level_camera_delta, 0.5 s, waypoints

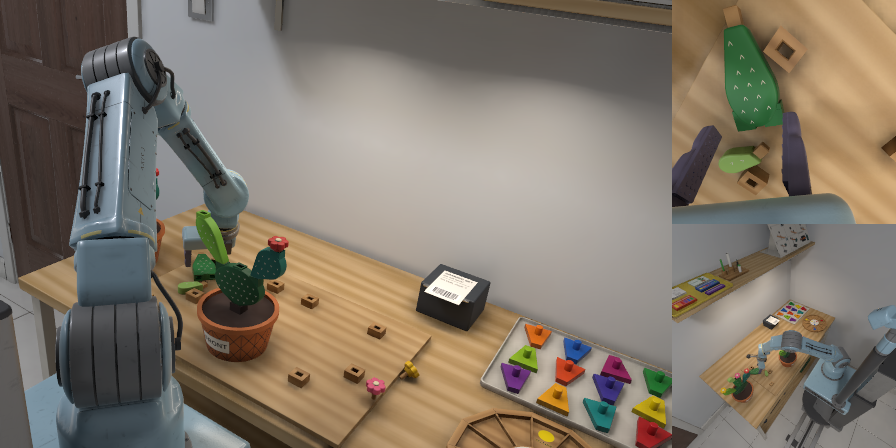R -190 619 1102, -11 94 32, 95 0 31, 59. Camera 1439, 4 42 91, 99 -10 0

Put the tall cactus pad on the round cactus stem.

R494533512501503500499
